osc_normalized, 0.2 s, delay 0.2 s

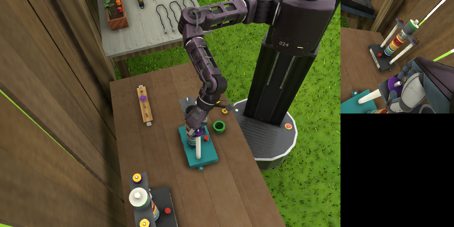R 593 -221 281, 0 0 -100, 92 -38 0, 18, tips 14 18 91, 14 59 92, 5 37 54, -8 33 50, -18 33 45. Base. Camera 1005 -42 1099, -45 -32 -83, -43 90 -10

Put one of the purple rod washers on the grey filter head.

[0.000, 0.000, 0.000, 0.000, 0.000, 0.000, 0.93, 0.000, 0.000, 0.000, 0.000, 0.000, 0.000, 0.000, 0.000, 0.000, 0.000, 0.000, 0.000, 0.000, 0.000, 0.000, 0.000, 0.000, 0.000]
